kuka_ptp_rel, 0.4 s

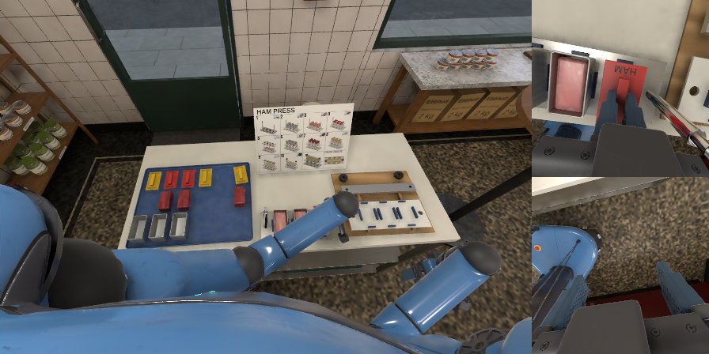R joints 44 -3 113 0 -110 -58, 317 -444 982, 0 0 -100, 23 -97 0, 94. L joints -48 23 74 -13 -90 60, 470 -135 961, 25 6 -97, 23 -97 0, 13. Torso joints 831. Base. Camera 99 13 1744, 54 10 -84, 19 -98 0

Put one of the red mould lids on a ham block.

L: PTP_REL {A1 -0.17, A2 0.57, A3 -2.86, A4 -0.03, A5 2.19, A6 0.69}
L: GRIP(6.3)
